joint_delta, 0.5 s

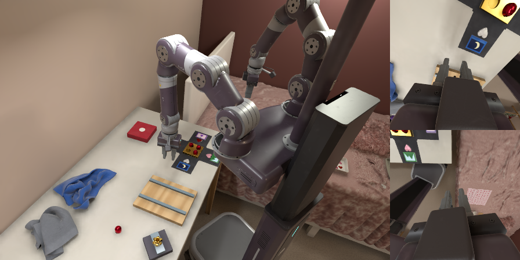R joints 10 3 39 113 0 26 -52, 346 -238 1035, 0 0 -100, 66 -75 0, 20. L joints 9 53 19 115 -6 -6 -52, 351 231 853, 0 -1 -100, -75 -66 1, 30. Torso joints 812. Base. Camera -305 694 1676, 57 -52 -63, -62 -78 9

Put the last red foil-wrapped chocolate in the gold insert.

R499500500500498500502500 L759524460416567601286500 B500500500
